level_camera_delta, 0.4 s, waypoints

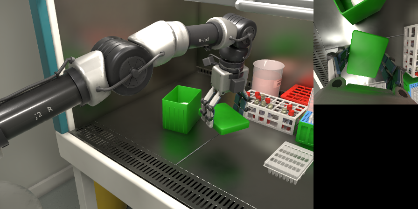R 181 468 819, -3 99 11, 92 -1 39, 94. Camera 562, -1 46 89, 100 3 0

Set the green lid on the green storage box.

R470460540501535501490
